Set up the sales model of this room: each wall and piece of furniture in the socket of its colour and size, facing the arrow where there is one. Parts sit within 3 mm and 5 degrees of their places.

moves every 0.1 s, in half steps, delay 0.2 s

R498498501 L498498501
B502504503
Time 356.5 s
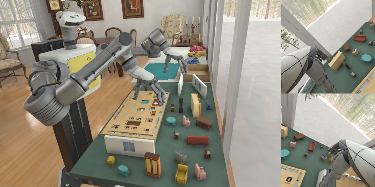C524 R503592431500600500588500453104t509490633i525612635m507613635r489613631e422569385 L545595521500600500412500547104t509510633i525388635m507387635r489387631e520581615

B506514512
B511528523
B516541532
B520550539
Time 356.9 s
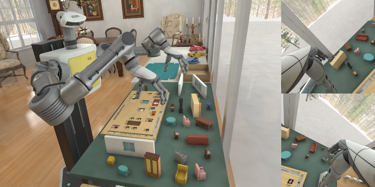C524 R511592438500600501590500456104t509490633i525612635m507613635r489613631e432569391 L549594529500600501410500544104t509510633i525388635m507387635r489387631e522581624

B521555543
B521554543
B519549539
B516541534
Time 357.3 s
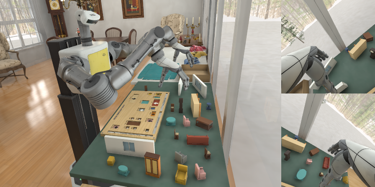C524 R544592476500600500595500469104t509490633i525612635m507613635r489613631e467569413 L569596572500600500405500531104t509510633i525388635m507387635r489387631e528581656

B511530525
B506515513
hold
hold
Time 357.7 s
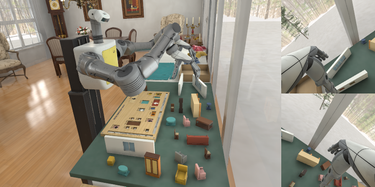C524 R556592494499600499597500474104t509490633i525612635m507613635r489613631e486569429 L575596591499600499403500526104t509510633i525388635m507387635r489387631e529581675

hold
hold
hold
L499500503
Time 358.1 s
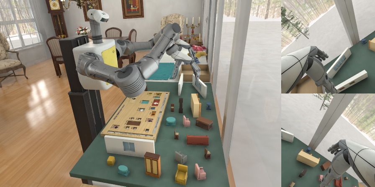C524 R555592492500600500597500475104t509490633i525612635m507613635r489613631e486569429 L575595589500600500403500526104t509510633i525388635m507387635r489387631e529581675

hold
hold
hold
hold
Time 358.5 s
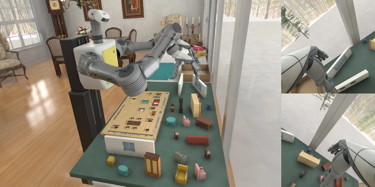C524 R555592492500600500597500474104t509490633i525612635m507613635r489613631e486569429 L575595589500600500403500526104t509510633i525388635m507387635r489387631e529581675

Ri499500500m500498500
Ri497500500m499479498r499489501
Ri494500500m498453484r499455493
Ri493500500m500442458r500437468
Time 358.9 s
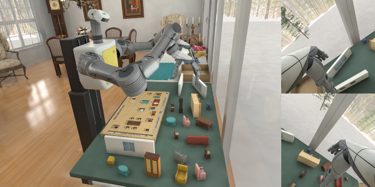C524 R555592493500600500597500474103t509490633i524612635m506606635r488610632e486569429 L575595589500600500403500526104t509510633i525388635m507387635r489387631e529581675

Rm501460454r501448444
Rm502484468r502477451
Rm501496488r501496474
Rm500499493r500500492
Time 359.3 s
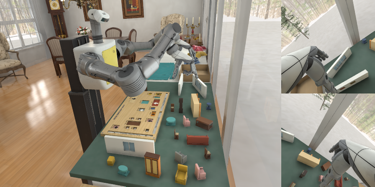C524 R555592492500600500597500474073t509490633i517611635m506548586r489543576e486569429 L575595589500600500403500526104t509510633i525388635m507387635r489387631e529581675

Rt500502501i499500500m500500495
R499502492500504500500t501506501i500496501r500500499 L497498509500502500500
R499508477500508500500t502509501i500493501 L495496525500506500500
R500520454500518500500t502510500i500491500 L492496555500512500500
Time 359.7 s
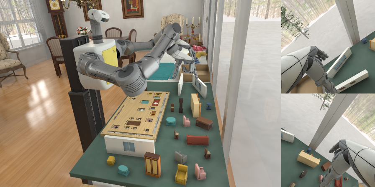C524 R555592492500600500596500473071t509492633i516609635m507547580r489543572e486569429 L575595590500600500403500526104t509510633i525388635m507387635r489387631e529581676

R501532426500530500500i500490499 L489496590499518498500
R505542406499538498500i500490499 L485498616500522500500
R506548395499542498500t501502499i500490500 L483500631500524500500
R506550393500542500500t501505500i500490500e463524476 L485500629500524500500
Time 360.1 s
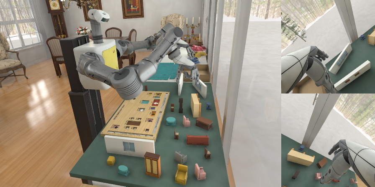C524 R556599478500600501589500455053t511502634i517596635m507547580r489543572e480571423 L573595607500600500407500538104t509510633i525388635m507387635r489387631e512576692

R504548394498542501500t502509500i500490500e471524482 L488498619500524500500e389462561
R506548395498542501500t502510500i500490500 L487498616500522500500e419518536
R508550394497542499500t502511500i500489500 L485502623501524502500e435558527
R509552390497544499500t502510500i500496500 L485504631503524501500e445568520
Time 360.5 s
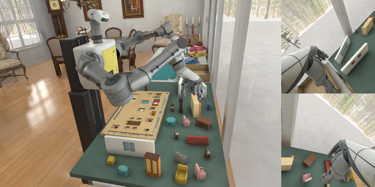C524 R557610455500600501571501430038t512511634i517583635m507547580r489543572e472576419 L570595633501600499416501554104t509510633i525388635m507387635r489387631e488570706

R506552387497546499500t502509500i500496500 L484502627503524501500
R506552387498546501500t501508500 L484502608503520501500
R506554387498546501500t500499500i500497500 L488502575503514503500
R506554389499544498500t500510498i501485497m500500498r500500498 L493502544503508503500
